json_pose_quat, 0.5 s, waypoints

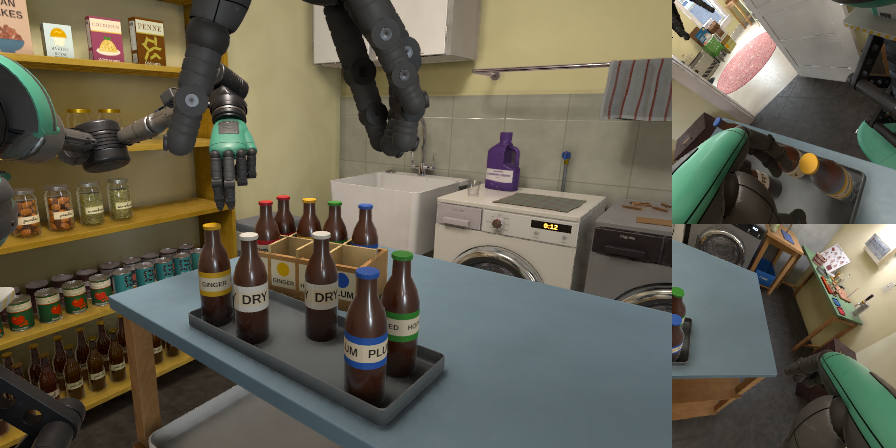R 399 -300 356, 0 0 -100, 100 0 0, 96, tips 15 -12 123, 21 106 124, 4 106 125, -13 107 122, -28 104 102. L 368 229 218, 1 0 -100, 3 100 0, 43, tips 15 -18 124, 23 -76 125, 6 -76 125, -10 -40 66, -22 -39 59. Base. Camera 359 -559 368, 25 94 -25, 97 -25 1
{"right": {"position": [0.399, -0.300, 0.356], "rotation": [0.001, -0.707, -0.707, 0.000], "gripper": 0.096, "thumb": [0.015, -0.012, 0.123], "index": [0.021, 0.106, 0.124], "middle": [0.004, 0.106, 0.125], "ring": [-0.013, 0.107, 0.122], "little": [-0.028, 0.104, 0.102]}, "left": {"position": [0.368, 0.229, 0.218], "rotation": [0.005, 0.013, 1.000, 0.002], "gripper": 0.043, "thumb": [0.015, -0.018, 0.124], "index": [0.023, -0.076, 0.125], "middle": [0.006, -0.076, 0.125], "ring": [-0.010, -0.040, 0.066], "little": [-0.022, -0.039, 0.059]}, "base": [0.000, 0.000, 0.000]}

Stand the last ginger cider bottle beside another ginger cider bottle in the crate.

{"left": {"position": [0.346, 0.198, 0.206], "rotation": [0.002, 0.050, 0.999, 0.000], "index": [0.023, -0.077, 0.125], "middle": [0.006, -0.075, 0.125], "ring": [-0.010, -0.041, 0.066], "little": [-0.021, -0.039, 0.059]}}
